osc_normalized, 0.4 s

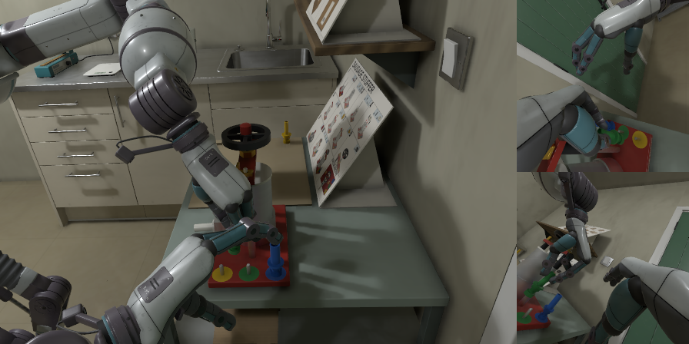R 817 -342 1013, 66 46 -59, 42 42 80, 119, tips 21 -14 152, 30 130 154, 6 130 154. L 786 -190 987, 11 24 -96, -76 64 7, 2, tips 21 -40 153, 25 -69 155, 9 -56 78. Base. Camera 875 -734 1419, -6 86 -51, 100 4 -6

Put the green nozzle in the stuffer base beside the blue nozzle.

[0.000, 0.000, 0.000, 0.000, 0.000, 0.000, -1.00, 0.000, 0.000, 0.000, 0.000, 0.000, 0.000, 0.000, 0.000, 0.000, 0.082, -0.042, -0.110, 0.000, 0.000, 0.000, 1.00, 0.000, 0.000, 0.000, 0.000, 0.000, 0.000, 0.000, 0.000, 0.000, 0.000, 0.000, 0.000]
